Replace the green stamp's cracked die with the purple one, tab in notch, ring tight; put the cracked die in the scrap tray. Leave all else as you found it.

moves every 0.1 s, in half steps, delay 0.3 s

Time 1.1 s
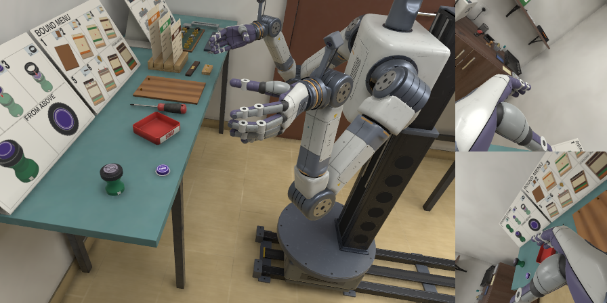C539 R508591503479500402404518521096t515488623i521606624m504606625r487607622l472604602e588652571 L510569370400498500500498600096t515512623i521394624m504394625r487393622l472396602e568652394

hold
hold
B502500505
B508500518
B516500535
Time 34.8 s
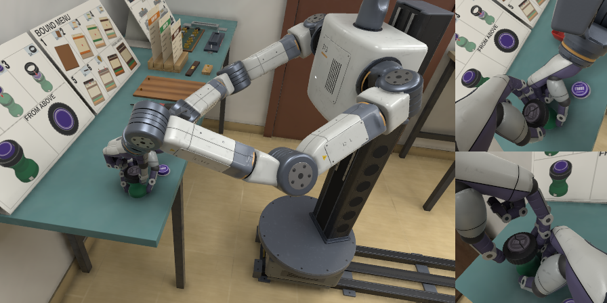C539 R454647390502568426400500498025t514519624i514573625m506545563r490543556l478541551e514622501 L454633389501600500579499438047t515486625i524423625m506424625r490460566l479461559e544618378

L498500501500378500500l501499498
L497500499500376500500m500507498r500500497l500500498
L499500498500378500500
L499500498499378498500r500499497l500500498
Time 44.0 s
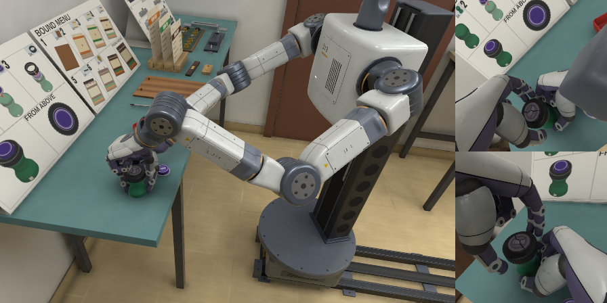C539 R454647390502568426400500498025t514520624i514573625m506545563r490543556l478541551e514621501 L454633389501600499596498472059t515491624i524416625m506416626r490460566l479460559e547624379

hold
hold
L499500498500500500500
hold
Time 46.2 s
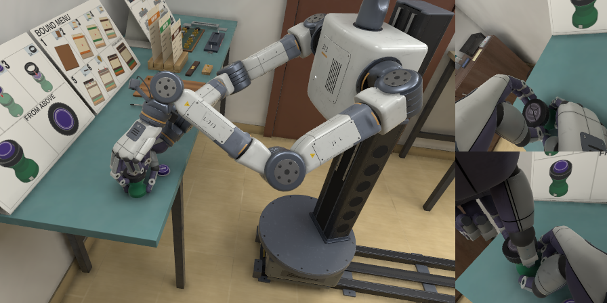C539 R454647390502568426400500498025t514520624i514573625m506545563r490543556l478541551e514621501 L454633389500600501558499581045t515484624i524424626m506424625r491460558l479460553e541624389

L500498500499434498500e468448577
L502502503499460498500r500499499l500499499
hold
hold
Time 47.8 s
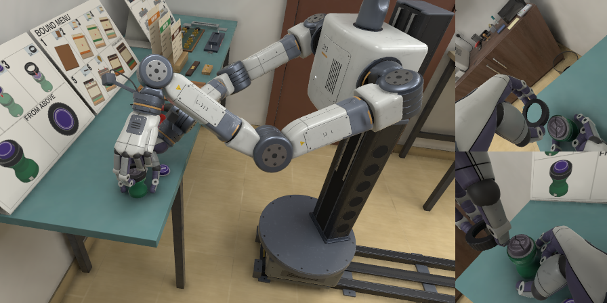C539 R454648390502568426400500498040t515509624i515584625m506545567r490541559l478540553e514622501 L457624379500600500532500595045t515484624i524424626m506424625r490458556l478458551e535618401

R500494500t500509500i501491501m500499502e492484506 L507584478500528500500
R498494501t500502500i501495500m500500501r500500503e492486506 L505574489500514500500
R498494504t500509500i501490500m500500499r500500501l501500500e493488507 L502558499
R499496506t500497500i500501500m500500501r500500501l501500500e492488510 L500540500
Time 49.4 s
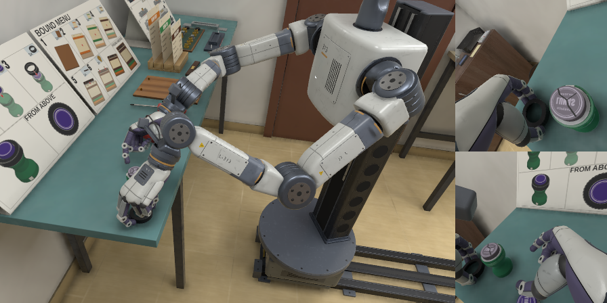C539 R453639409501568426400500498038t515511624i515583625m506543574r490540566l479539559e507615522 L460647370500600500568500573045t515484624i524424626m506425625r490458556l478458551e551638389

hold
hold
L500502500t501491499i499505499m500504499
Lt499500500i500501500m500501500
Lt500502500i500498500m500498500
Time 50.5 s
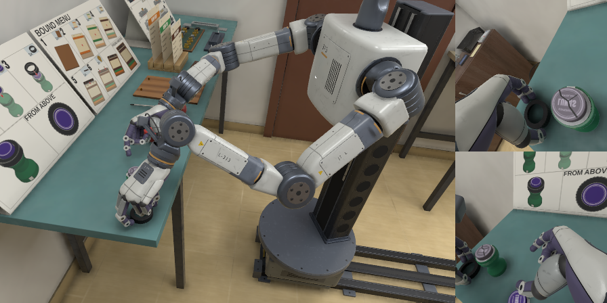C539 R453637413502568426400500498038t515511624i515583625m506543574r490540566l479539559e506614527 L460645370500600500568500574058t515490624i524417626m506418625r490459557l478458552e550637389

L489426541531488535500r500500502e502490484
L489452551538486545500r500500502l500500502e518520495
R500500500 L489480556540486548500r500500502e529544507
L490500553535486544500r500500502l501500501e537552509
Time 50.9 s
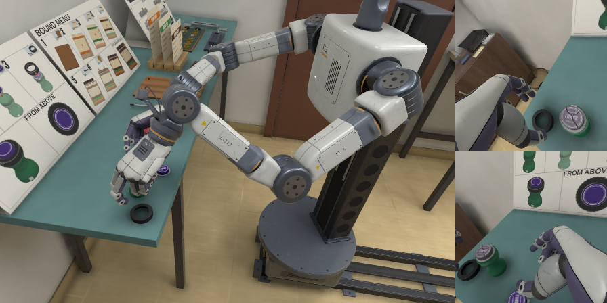C539 R453637413502568426400500498038t515511624i515583625m506543574r490540566l479539559e506614527 L459629374489599509565500576060t515491624i524416626m506416625r490460563l478461558e546632389

L492508542526488535500r500500502e537546504
L494508523515494522500e524526500
hold
hold
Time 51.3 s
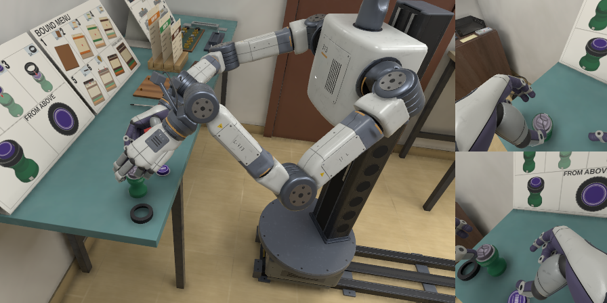C539 R453637413502568426400500498038t515511624i515583625m506543574r490540566l479539559e506614527 L455624386457585530556500583060t515490624i524416626m506416625r490460565l479461559e551638389

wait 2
Lt500501500i499499500m500501500
Lt500505501i498493501m499512496
Lt500513500i495485500m499532479
Lt500518499i494483499m500537461
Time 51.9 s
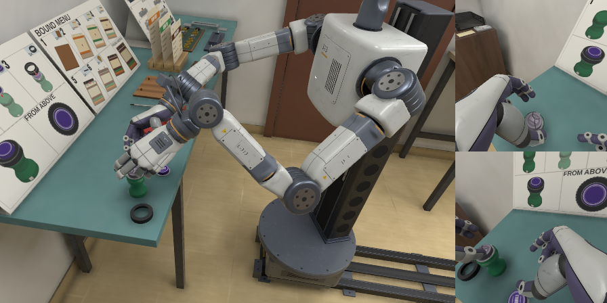C539 R453637413502568426400500498038t515511624i515583625m506543574r490540566l479539559e506614527 L454625388451581533555500583059t515490624i524416626m506416625r490460566l479461559e554642389

Lt501516498i494486497m500525457
Lt500510498m501509471
Lm501502487
hold
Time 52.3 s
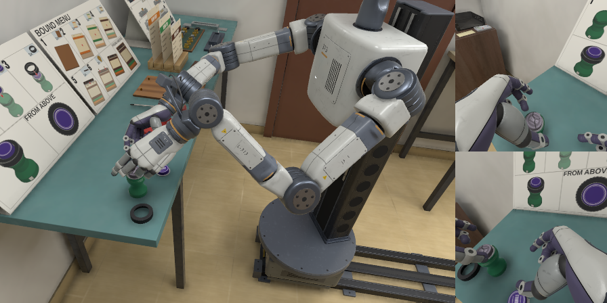C539 R453637413502568426400500498038t515511624i515583625m506543574r490540566l479539559e506614527 L454625388451581533555500583063t515502625i519402626m505447604r490460566l479461559e554642389

hold
L502516503t500494501i499502500m500500499
L502532503t500483501i499511500
L502536503t500484501
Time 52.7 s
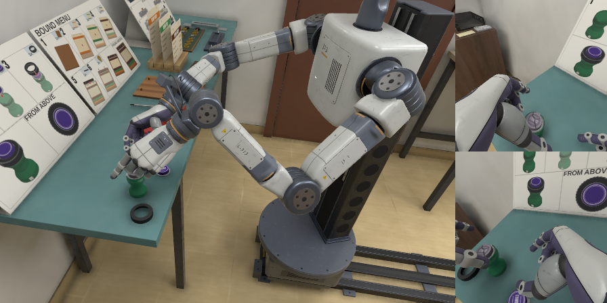C539 R453637413502568426400500498038t515511624i515583625m506543574r490540566l479539559e506614527 L454625388451581533555500583070t515512623i516399625m506456575r490460566l479461559e554642389

L501528502t500487500i500507499
L500516500t500487500i500508499
Lt500487500i500512500
Lt500494500i500512500
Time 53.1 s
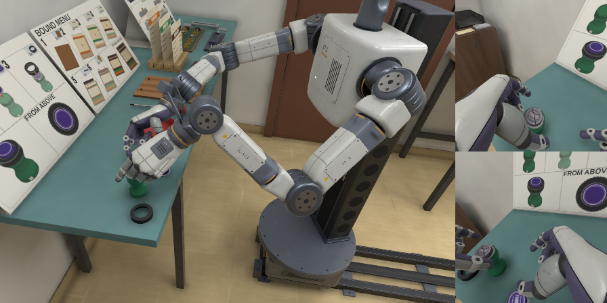C539 R453637413502568426400500498038t515511624i515583625m506543574r490540566l479539559e506614527 L455630388451581533555500583051t515498624i515409626m506456574r490460566l479461559e557644390

Lt500497500i500505500
Lt500498500i500503500
hold
Lt500499500i500504500
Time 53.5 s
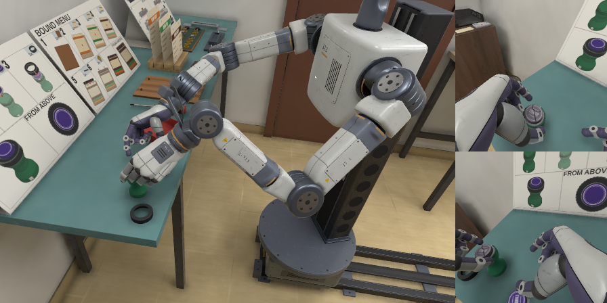C539 R453637413502568426400500498038t515511624i515583625m506543574r490540566l479539559e506614527 L455632388451581533555500583031t515485624i515421625m506456574r490460566l479461559e558645390

Lt501493499i501510499m500500498r500499498l500500498
Lt500497500i500503500m500501500r500499500l500501500
Lt500501500i500497500m500500501l500500501
Lm500500501r500500501
Lt500502500
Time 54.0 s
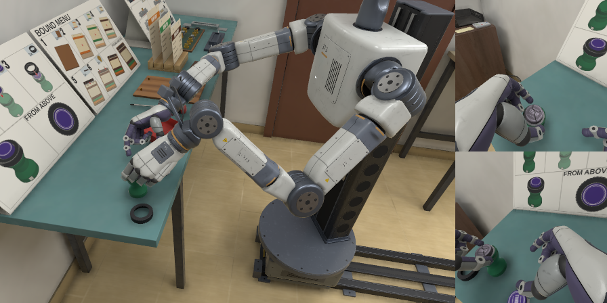C539 R453637413502568426400500498038t515511624i515583625m506543574r490540566l479539559e506614527 L455632388451581533555500583026t515482624i515427625m506456574r490460566l479461559e557645390

hold
Lt500495500i500505500
Li500505500
Lt500495500i500505500
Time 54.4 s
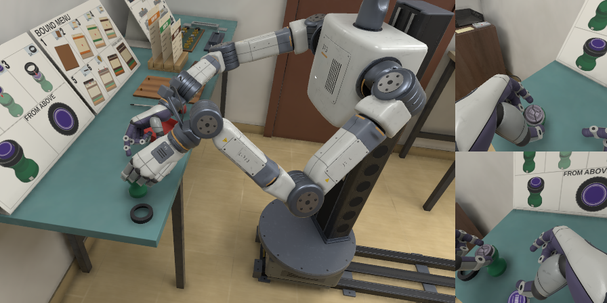C539 R453637413502568426400500498038t515511624i515583625m506543574r490540566l479539559e506614527 L455631388451581533555500583027t515483624i515424625m506456574r490459566l479461560e557645390

Lt500496500i500505500
Lt500497500i500505500
Lt500497500i500505500
Li500503499
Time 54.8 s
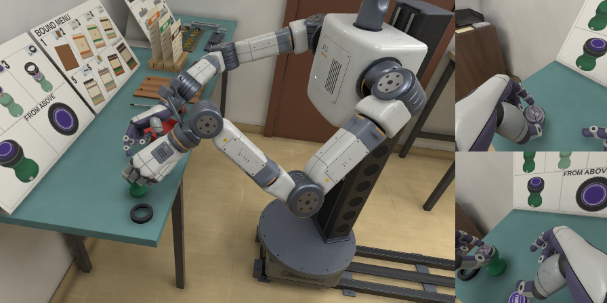C539 R453637413502568426400500498038t515511624i515583625m506543574r490540566l479539559e506614527 L455631388451581533555500583020t515478624i515429625m506457574r490459566l479461560e557645390

Lt500491498i501509498m500500498r500500498l500500498
Lt501484496i502514496m500500497r500500497
Lt501483496i502516496m500500497l501500497
Lt501483496i502517496m500500497r500500497
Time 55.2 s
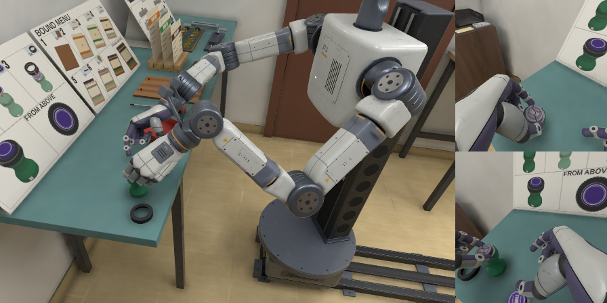C539 R453637413502568426400500498038t515511624i515583625m506543574r490540566l479539559e506614527 L455631388451581533555500583018t515477624i515431625m506456574r490459566l479461560e557645390

L500498500i502517495m500500497r500500497l501499497
L500490500m500500497
L500474500m500500497r500500497l500500498
L501450502m500500497l500500498
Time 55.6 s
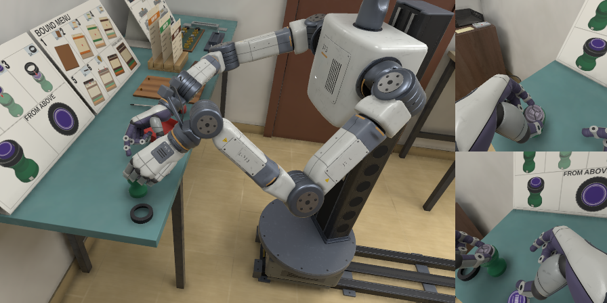C539 R453637413502568426400500498038t515511624i515583625m506543574r490540566l479539559e506614527 L455631388451581533555500583016t515475624i515433625m507456570r490460562l479461557e557645390

L500424507500498500500m500500497r500499497l500500498
L500408524499492498500e456444489
L499402549498486497500m500499497r499499498l500499498e447430493
L498414576497478495500e443418498
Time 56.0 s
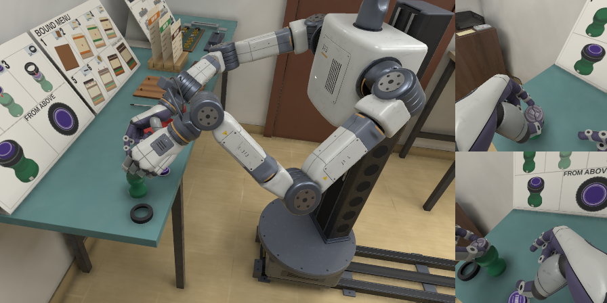C539 R453637413502568426400500498038t515511624i515583625m506543574r490540566l479539559e506614527 L455624388451581533555500583016t515475624i515433625m507456566r490460559l479460554e555643390

L495438603497472492500e442412508
L495462610496470491500r500499499l500499499e446412517
L496482602496472491500e453422527
L497492592497474492500e461420524
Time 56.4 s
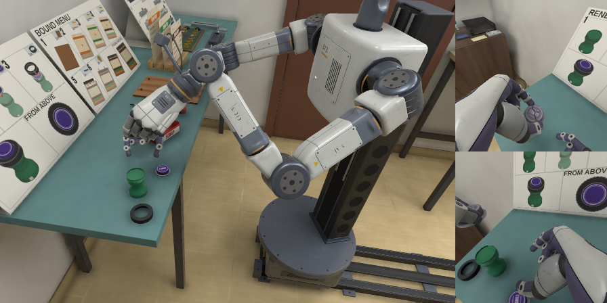C539 R453637413502568426400500498038t515511624i515583625m506543574r490540566l479539559e506614527 L455606400449582525545500590016t515476624i515433625m507455563r490459557l478459552e545630389

L496496587500476493500e466388504
L497500584500478493500e471368503
L498506579499476491500e473370528
Re500500500 L497518589500474490500e476394567
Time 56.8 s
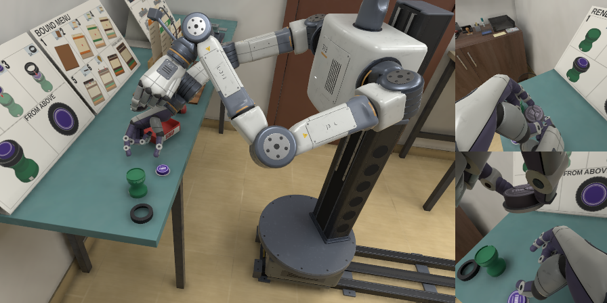C539 R453637413502568426400500498038t515511624i515583625m506543574r490540566l479539559e506614527 L453602421450586513525501597016t515475624i515433625m507455563r490458556l478458551e535612393

L496528602500470490500e478418602
L496524580501478494500e484454591
L499510537501490497500e494484545
Le500502507
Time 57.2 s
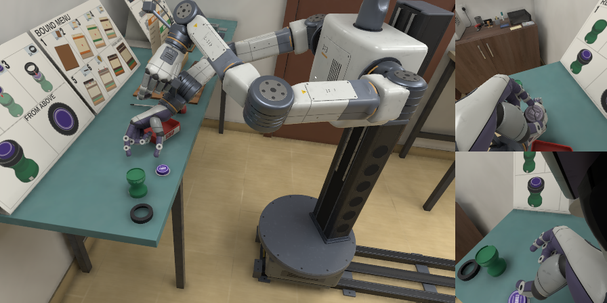C539 R453637413502568426400500498038t515511624i515583625m506543574r490540566l479539559e506614527 L453605438454589503507500600016t515475624i515433625m507455563r490458556l478458551e529587399

L501500494
hold
hold
hold
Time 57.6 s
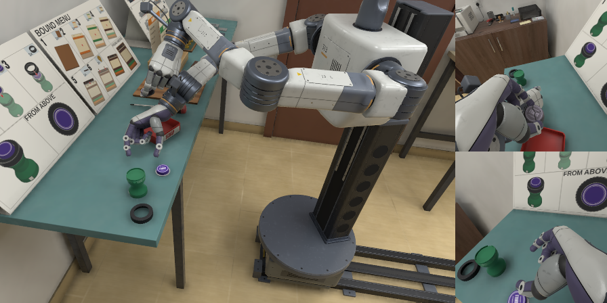C539 R453637413502568426400500498038t515511624i515583625m506543574r490540566l479539559e506614527 L453607445456590499499500600016t515476624i515433625m507455563r490458556l478458551e527581411

L500500500
L500500500
hold
hold
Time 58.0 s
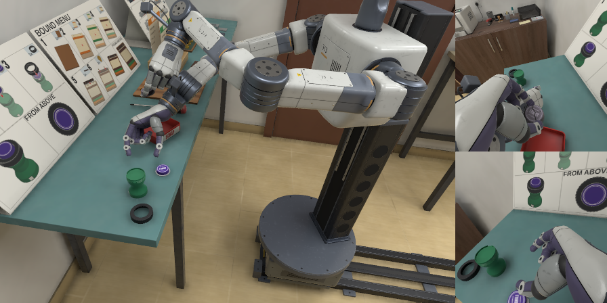C539 R453637413502568426400500498038t515511624i515583625m506543574r490540566l479539559e506614527 L453607446456590500500500600016t515476624i515433625m507455563r490458556l478458551e527581411

hold
hold
hold
hold
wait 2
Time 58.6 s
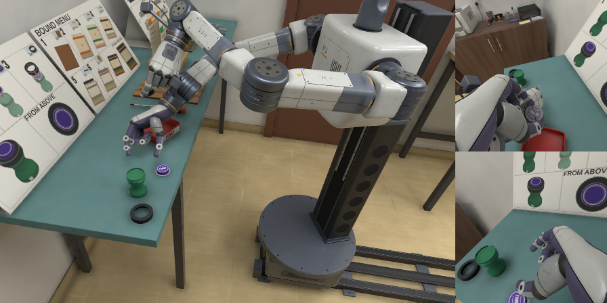C539 R453637413502568426400500498038t515511624i515583625m506543574r490540566l479539559e506614527 L453607446456590500500500600016t515476624i515433625m507455563r490458556l478458551e527582411

hold
hold
L499500498
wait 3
R522498500 L500494500e500488500
R546498500 L498490501e503480498
R577498506498500501500 L497484502e502474503
R597500514497500499500 L496482501e502476506
R605502533 L496478501e502476506
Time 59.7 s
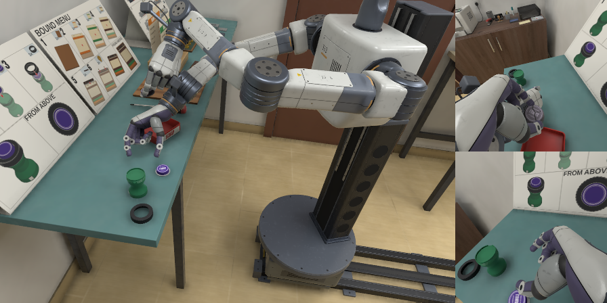C539 R454637413502568426400500498038t515511624i515583625m506543574r490540566l479539559e506614527 L452607446456590500500500600016t515476624i515433625m507455563r490458556l478458551e527581411

R605504555497498499500 L496480501e503476505
R592504578494498499500 L497482502e503476505
R575504596 L497486502e502482506
R555502610 L497490502e504484502
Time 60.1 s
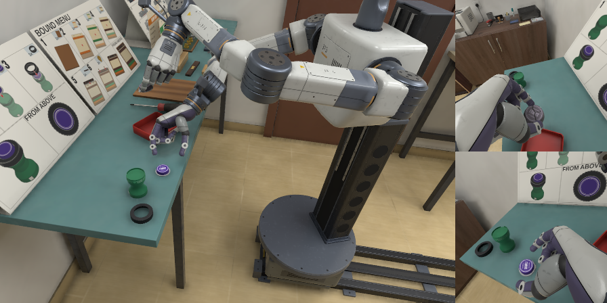C539 R473637417501567425400500498038t515511624i515583625m506543575r490540566l479539559e508620534 L452603446456590500499500600016t515476624i515433625m507455563r490458556l478458551e527576412

R541500617 L498494501500502500500e505484497
R525494623503500501500 L502504503500518500500e505486475
R515488622504500499500 L507516510499534498500
R509484613509498499500 L509532513501550497500
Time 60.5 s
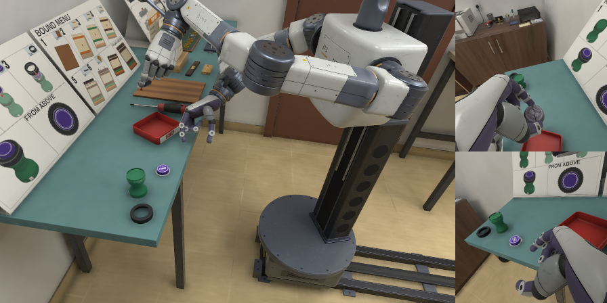C539 R489638435502565424400500498038t515511624i515583625m506543575r490540566l479539559e513623554 L451600446456590500500500600016t515476624i515433625m507455563r490458556l478458551e528572413

R503484597509498499500 L508544516501560497500
R498484579507500500500 L508554516501562497500e512526429
R497486560507500500500 L508568516498564497500e514536432
R499492534 L507582514499564498500e516554434
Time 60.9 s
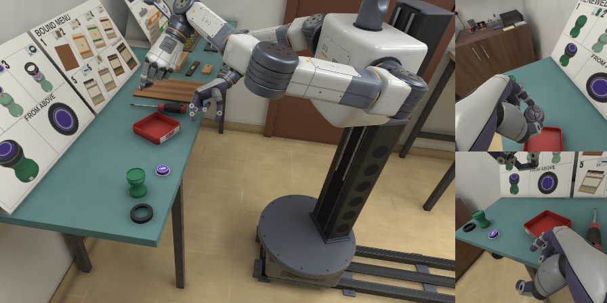C539 R493636460502567426400500498038t515511624i515583625m506543575r490540566l479539559e523617578 L452603448458590509521500598016t515476624i515433625m507455563r490458556l478458551e529571405

L505594511499560498500
L502598506500550500500
L501594504500538500500
L499584503502526499500
